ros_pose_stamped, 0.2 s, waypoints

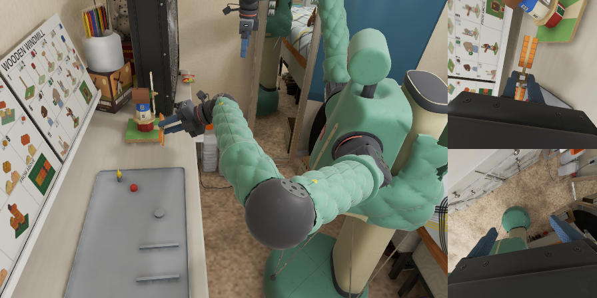R 493 -226 1239, 0 0 -100, 0 -100 0, 110. L 698 201 1116, 90 4 -44, -44 -13 -89, 21. Base. Camera 404 1045 1714, 9 -79 -61, -99 -15 5
right_pose: {position: {x: 0.4932, y: -0.2264, z: 1.2385}, orientation: {x: 1.000, y: 0.000, z: -0.001, w: 0.001}}
right_gripper: {position: 0.1100}
left_pose: {position: {x: 0.6982, y: 0.2005, z: 1.1156}, orientation: {x: -0.645, y: 0.553, z: -0.384, w: 0.361}}
left_gripper: {position: 0.0214}
base: {forward: 0.0000, left: 0.0000, turn_left: 0.000}

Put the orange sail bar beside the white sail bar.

right_pose: {position: {x: 0.4933, y: -0.2270, z: 1.2381}, orientation: {x: 1.000, y: 0.000, z: -0.001, w: 0.000}}
left_pose: {position: {x: 0.7067, y: 0.1499, z: 1.1236}, orientation: {x: -0.611, y: 0.536, z: -0.414, w: 0.410}}
left_gripper: {position: 0.0124}
